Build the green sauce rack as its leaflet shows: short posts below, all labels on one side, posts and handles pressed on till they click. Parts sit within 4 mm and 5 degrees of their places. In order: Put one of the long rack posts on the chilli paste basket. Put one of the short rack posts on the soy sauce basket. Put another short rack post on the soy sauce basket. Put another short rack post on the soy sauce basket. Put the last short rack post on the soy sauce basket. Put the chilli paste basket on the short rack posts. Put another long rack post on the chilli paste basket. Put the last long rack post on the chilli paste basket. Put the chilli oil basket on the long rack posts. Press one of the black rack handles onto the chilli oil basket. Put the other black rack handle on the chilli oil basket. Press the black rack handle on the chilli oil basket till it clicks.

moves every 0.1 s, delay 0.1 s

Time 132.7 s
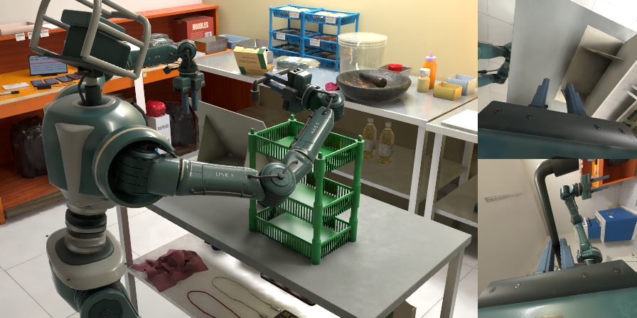C524 R518599620425480563485598513013e518639531 L456652705500600500564500577032e382608694

B505485494
B506480493
R500500499 B508476491
B510472490
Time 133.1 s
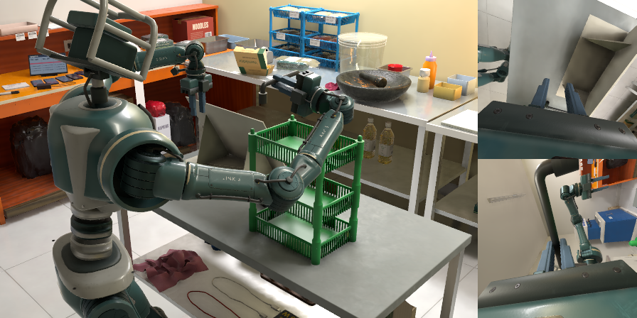C524 R525599612426480564486598514013e523639523 L464652699500600500565500576032e391608689

B511468488
B511465487
B512464486
B512463486
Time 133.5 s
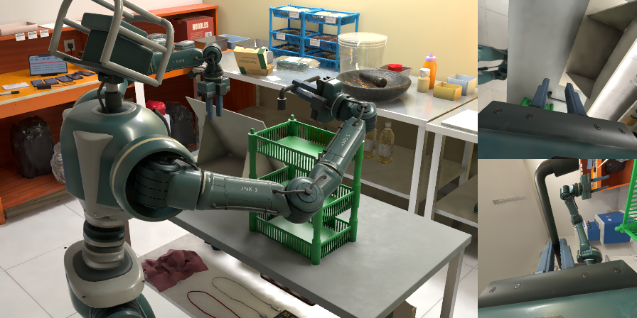C524 R539599597428480567486598514013e533639509 L481652686500600500568500573032e407608679

B512463486
B512462486
B512464487
B512465487
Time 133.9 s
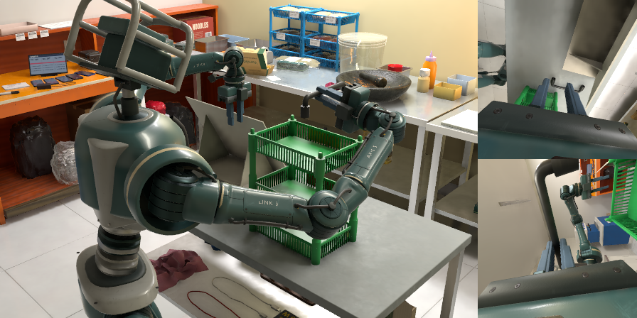C524 R554599578431480570487598515013e543639492 L500652669500600500571500570032e424608667

B511468488
B510471489
B508475491
B507480492
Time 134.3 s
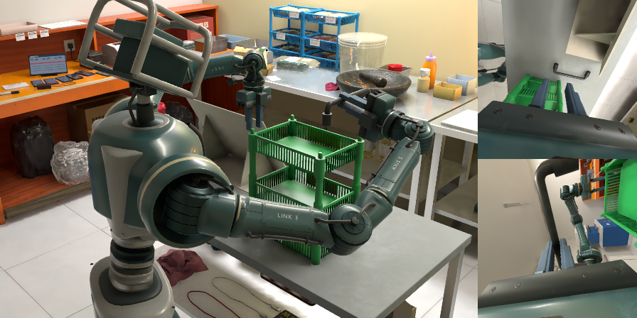C524 R563600566433480572487598515013e551639478 L512652659500600500573500568032e438608657

B505484494
B504489496
B502494498
hold
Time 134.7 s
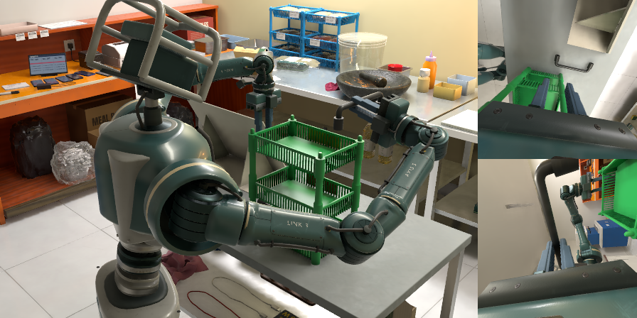C524 R567599560434480573487598516013e554639473 L517652654500600500574500567032e443608653

hold
hold
hold
hold
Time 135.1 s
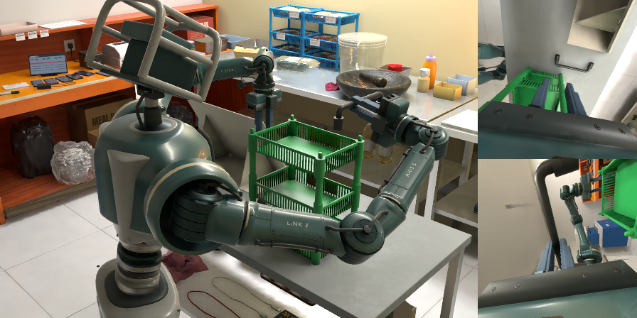C524 R567599560434480573487598516013e553639473 L517652654500600500574500567032e443608653

R496500513 L499512500
R491501527 L498526500
R487507537 L498540501
R487516539 L500548500
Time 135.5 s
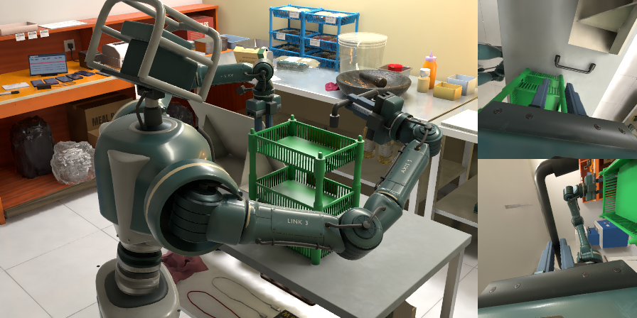C524 R564601570434480573487598516013e553638479 L516662654500600500574500567032e442611654

R491531528 L500552500
R496542516 L500553500
R498538507 L500553499
R498527504 L500552499e506511500
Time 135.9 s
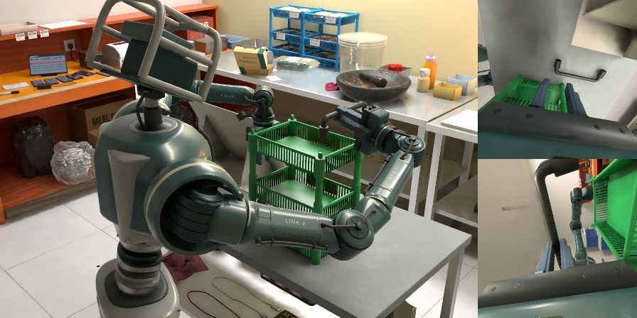C524 R561615578435479573487598516013e550645484 L516684654499600500574500567032e442618654

R499516503 L500550500500499499500e507510500
R500510502 L500546500e508510499
R500504501 L500535500
L500524500500500500500
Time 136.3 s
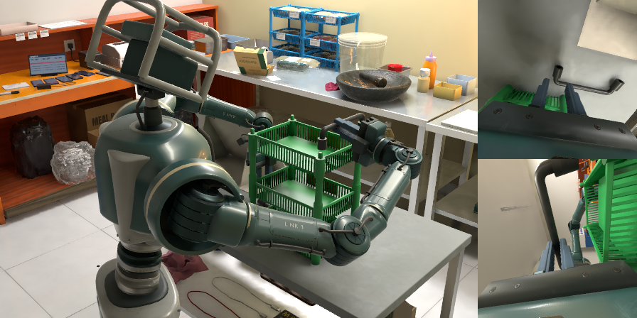C524 R561620579434480573487598516013e550648485 L516703654500600500574500567032e446622654

L500514500
L499508500
L500503500
hold
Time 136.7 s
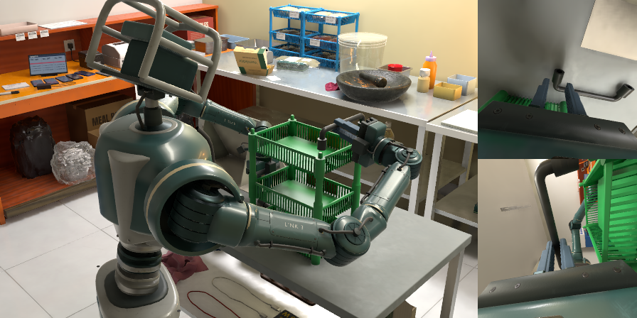C524 R561620579434480573487598516013e550647485 L516707654500600500574500567032e447623654

hold
L500500500
R499502500
R498504500
R499506500
R499506500500500499500
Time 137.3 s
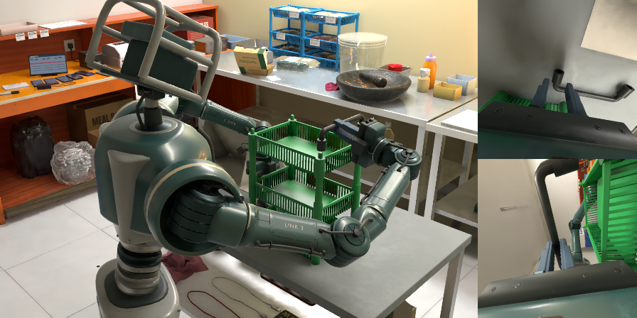C524 R560621579434480573487598516013e549648484 L516707654500600500574500567032e447623654

R500506500
R500506500
R500506500
R499506500
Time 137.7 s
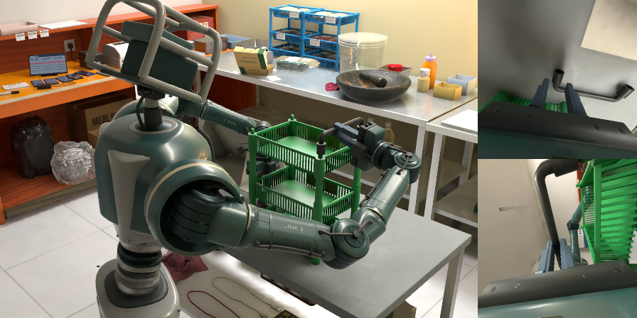C524 R560624579434480573488598516013e549649484 L516707654500600500574500567032e447623654

R500505500
R500505500
R500505500
R500506500
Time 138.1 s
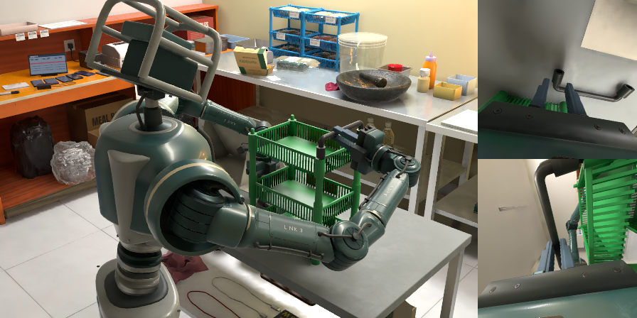C524 R560626579434480573488598516013e549650484 L516707654500600500574500567032e447623654

R500506500
R500509500499500500500
R500511501
R500513501
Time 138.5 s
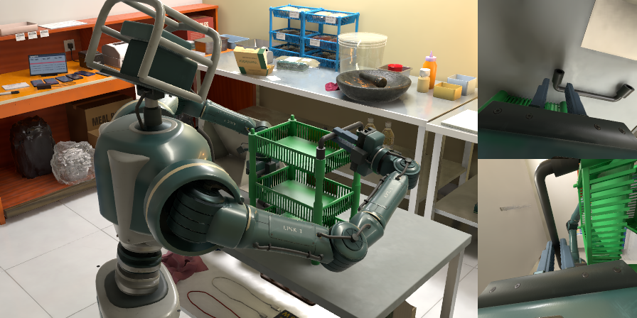C524 R560626579435479573487598517013e548651484 L516707654500600500574500567032e447623654

R500516501
R500518501
R501501501500500500500
R500501501498500499500
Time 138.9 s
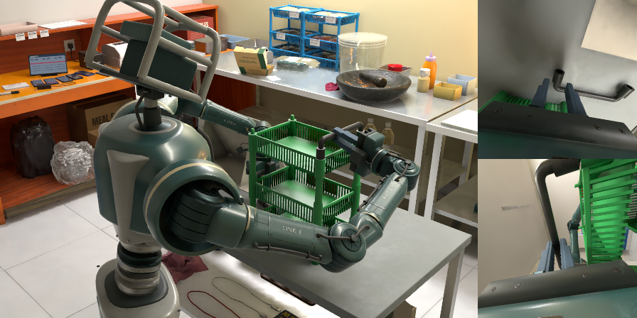C524 R560626579435477572486597518013e548651485 L516707654500600500574500568032e447623654

R500501500
hold
hold
hold
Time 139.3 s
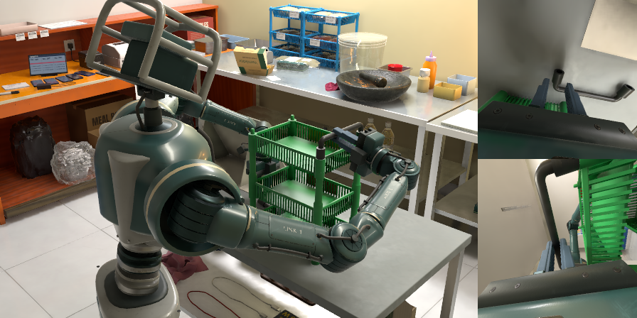C524 R560626579435478573486598517013e548651484 L516707654500600500574500567032e447623654

R500501500498500498500 L500511500
L499522501501500501500
L499527501
L500524500
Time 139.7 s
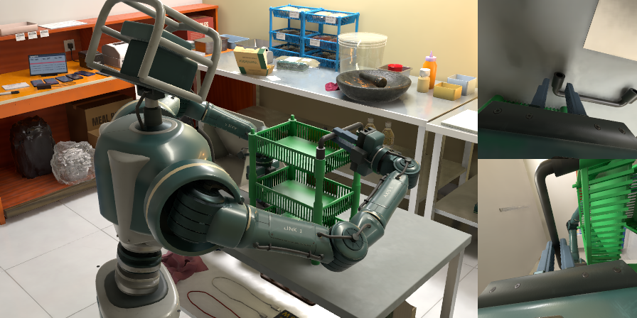C524 R560626579434480573487598515013e549650484 L516716654499600501574500567032e449626654

L500514500
L500505500
hold
R500501500500500500519 L500500500500500500468
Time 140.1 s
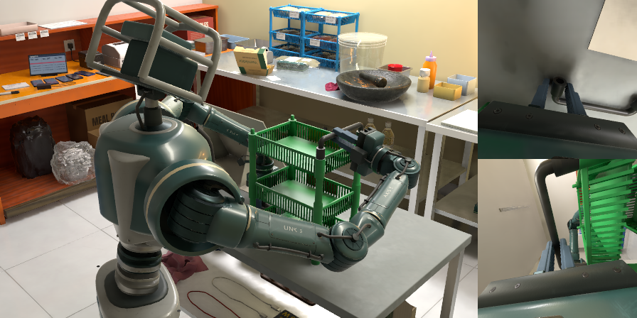C524 R560626579434480573487598515013e549650484 L516718654499600501574500567032e451627653

hold
hold
hold
hold
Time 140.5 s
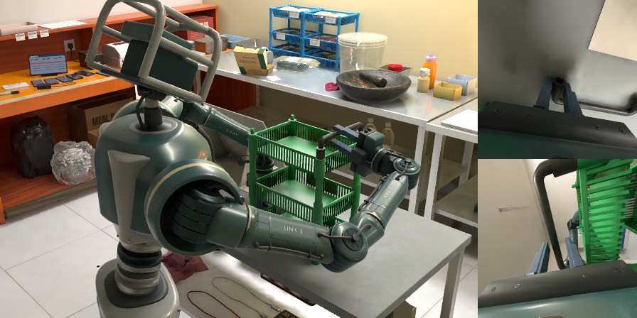C524 R560627579434480573487598515032e549651484 L516718654499600501574500567022e450627653

hold
R507502492 L500487500
R514504483 L500473500
R520504472 L500460500
R522504464 L500453500
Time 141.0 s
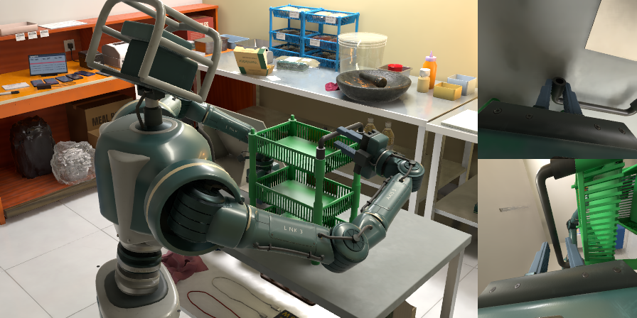C524 R565628573435480573487598515032e549650481 L516708654499600501574500567022e447624654

R521502460 L500448500
R518501460 L500445500e490481500
R513500466 L500444500
R508500476 L500444500
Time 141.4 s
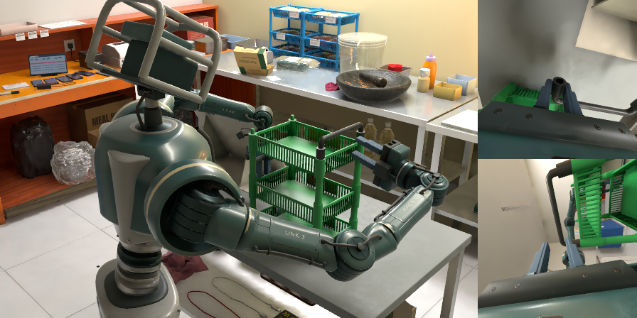C524 R573629556435480573488598515032e550650472 L516685654500600501574500568022e442617654

R504499488 L500445500
L500445500
L500445500
L500444500
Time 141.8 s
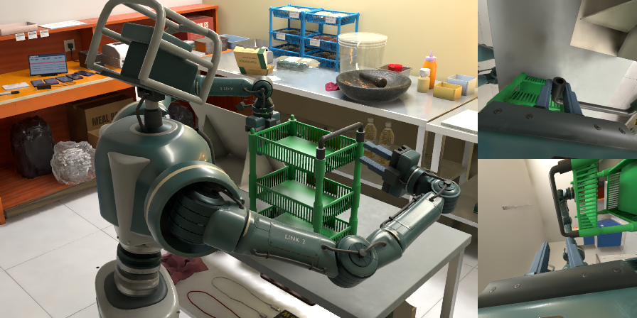C524 R574628553434481573487598515032e550650470 L516664654499600501574500568022e441612654

L498445499498500499500
L494448498495500496500
L485458495489500489500e475497501
L476471492482500483500
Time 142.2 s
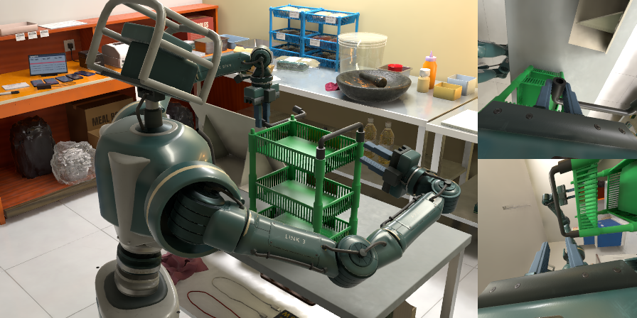C524 R574628553434480573487598515032e550650470 L513640653507600493574500568022e438608653

L471484490478500480500
L472493489476501479500
L477496486476500479500
L482496482476500479500
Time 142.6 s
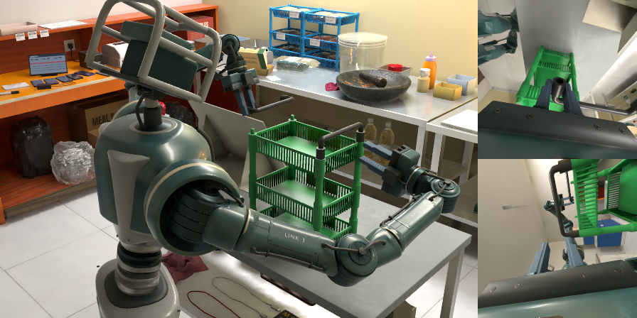C524 R574628553434480573487598515032e550649470 L503636649532588465574500567022e416618652

L490495478476500479500
L497495475476500479500
L504494471476500479500
L509493467476500479500e479516488
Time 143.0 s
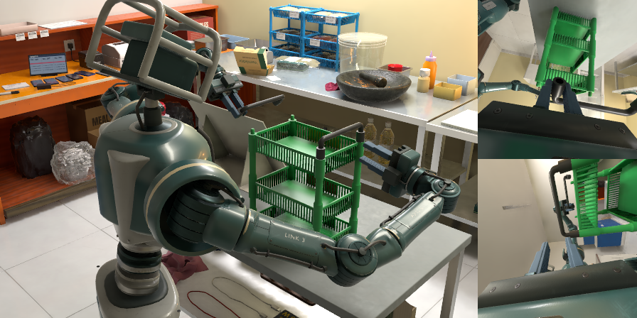C524 R574628553434480573487598515032e550649470 L500633639556557440574500568022e401626646

L512492465476500479500e484515490
R500501500 L514492465477500479500e490511493
L514494467477500480500e493511495
L512494469478500481500
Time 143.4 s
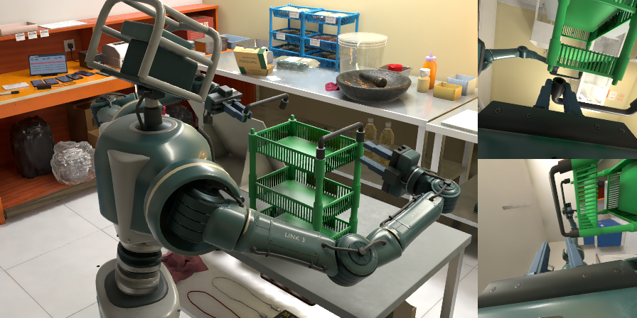C524 R574628553434480573487598515032e550649470 L506630622567509426574501567022e397632643

L509495476483500485500
L506497483488500489500
L504498489493500493500
L502499494496500497500e502496502
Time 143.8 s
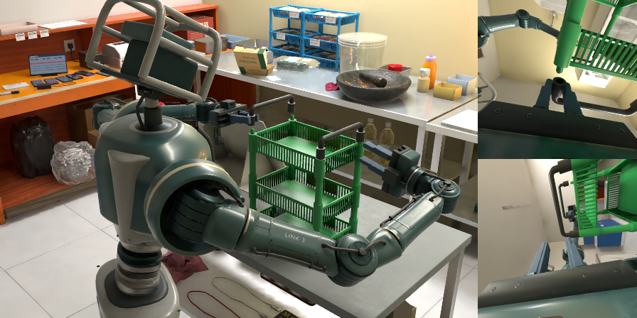C524 R574628553434480573487598515032e550649470 L509628615567483427574501567022e398633643

L501499497499500499500e502493502
Le501497501
hold
hold
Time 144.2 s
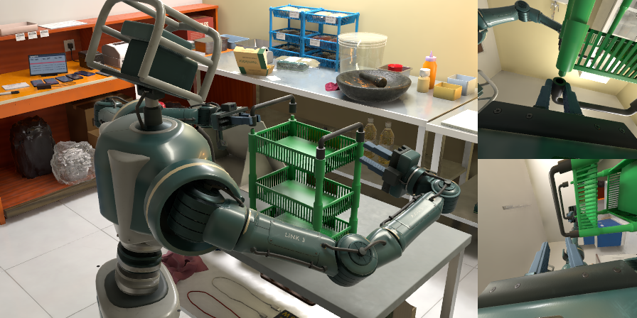C524 R574629553434480573487598515032e550650470 L509628614566481428574500568022e398632644

hold
L500501500
L500503500
L500505500500500499500
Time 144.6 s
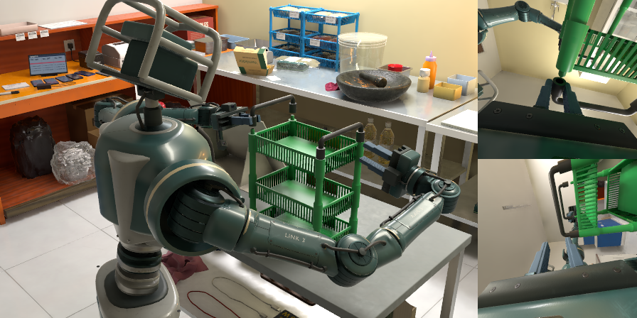C524 R574628553434480573487598515032e550649470 L509629614566481428574500568022e398632644

L500506500e503494502
L501506500e502494502
L501506500e503495502
L500505500e501497501
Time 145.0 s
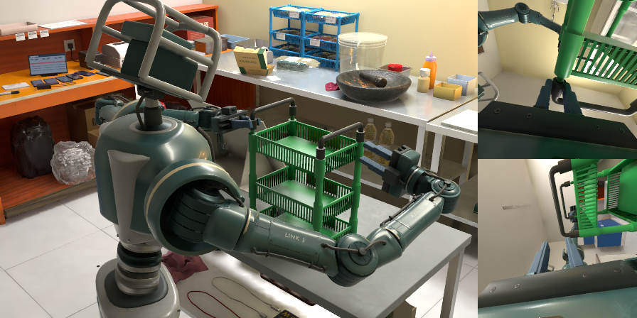C524 R574628553434480573487598515032e550649470 L509631614566480428574500568022e399630645

L500505500e501497501
L500505500e501497501
L500506500e503495502
L500506500e503495502
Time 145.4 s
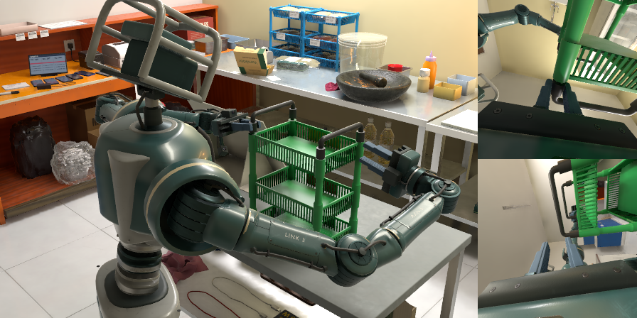C524 R574629553434480573487598515032e550649470 L509633614566480428574500568022e400628645

L500506500e501497501
L500505500e502498501
L500506500
L500508500
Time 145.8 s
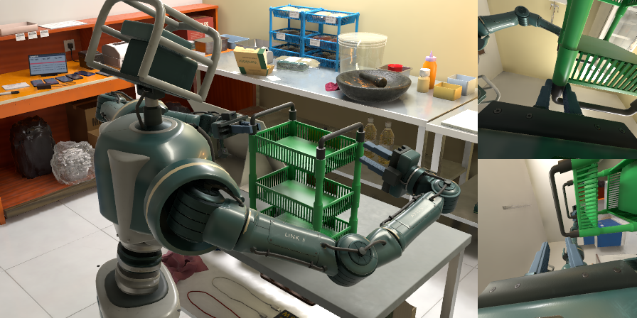C524 R574628553434480573488598515032e550649470 L509634614566479428574499568022e400627646

L500500500500500501500
hold
hold
hold
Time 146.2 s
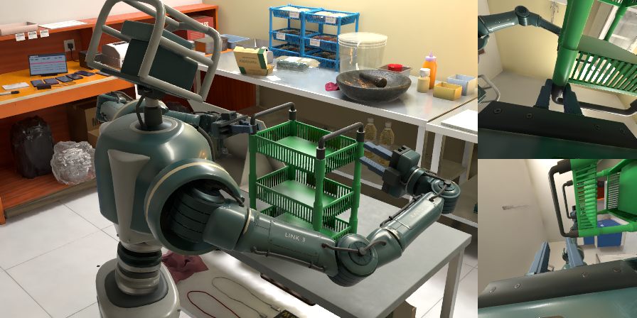C524 R574629553434480573487598515032e550649470 L509634614566480428574499568022e400627645

R500499500
hold
L501500500499500501510
hold
hold
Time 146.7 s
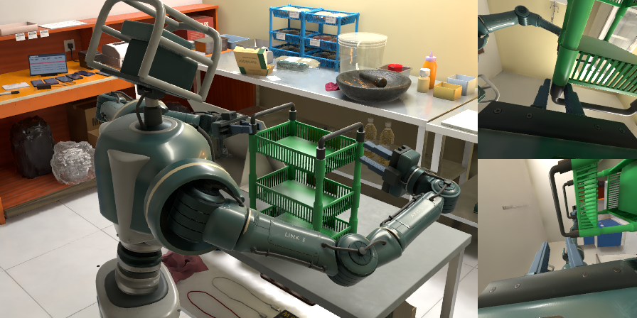C524 R574628553434480573487598515032e550649470 L509634614566480428574500568032e400627645

hold
L495502505
L488504513
L491498522
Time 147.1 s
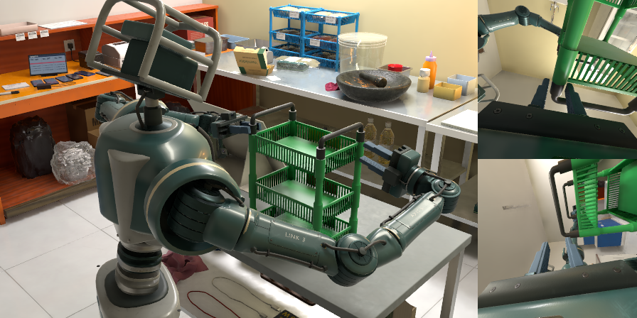C524 R574628553434480573487598515032e550649470 L506635617566480428574500568032e398628644

L503486528
L515475529
L523469528
L528469521
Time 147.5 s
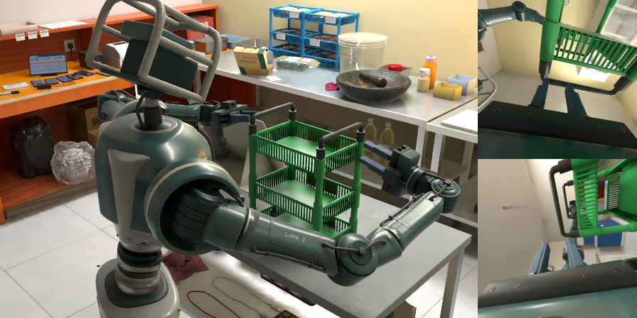C524 R574628553434480573487598515032e550649470 L513624629566480428574500567032e404626647

L533473512
L531482500
L524493490
L514500488
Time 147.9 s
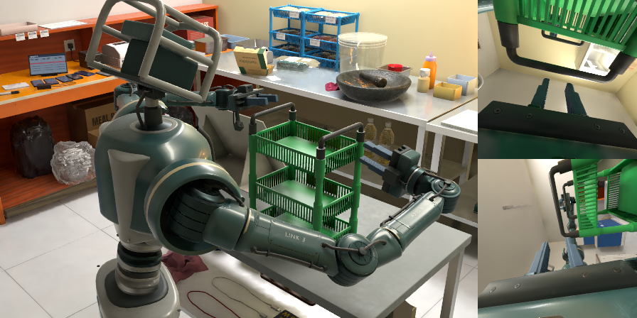C524 R574628553434480573487598515032e550649470 L525618628566480428574500567032e415621652

L506502493
hold
hold
hold
L500501500
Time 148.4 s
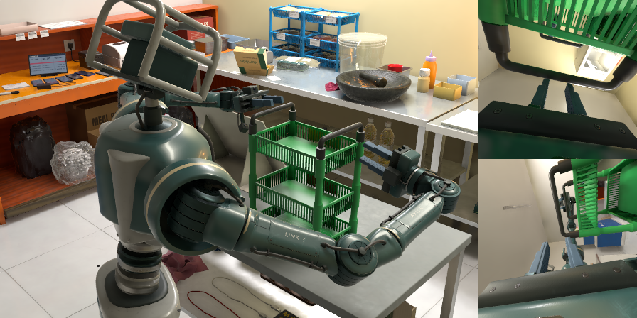C524 R574628553434480573487598515032e550649470 L525619627566480428574500568032e416621652

L500503500
L500505500
L500506500
L500506500
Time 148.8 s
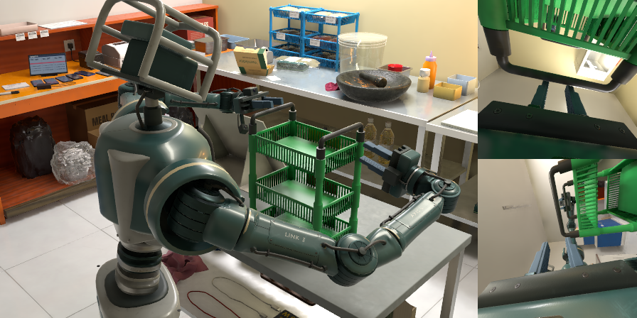C524 R574628553434480573487598515032e550649470 L525621627566480428574500568032e416621652

L500506500
L500506500
L500507501
L500510501
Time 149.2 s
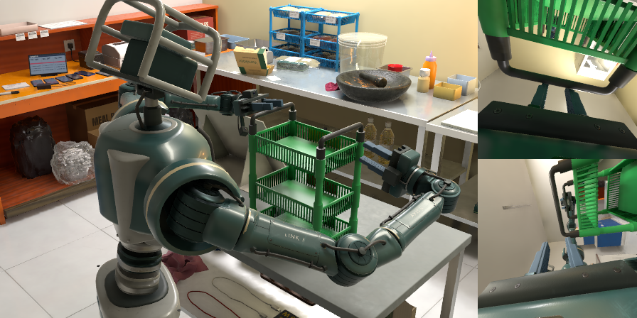C524 R574628553434480573488598515032e550649470 L525621627566479428574500568032e416621652

L501512501
L501514501
L500516500
L501501501500500500500
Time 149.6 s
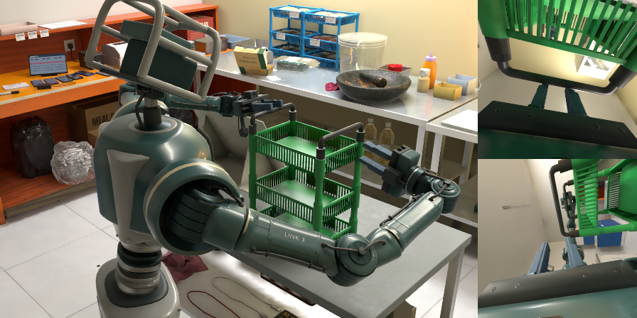C524 R573628553434480573488598515032e550649470 L525622627566477428574500568032e417621652

L501501501501500502500
hold
hold
hold
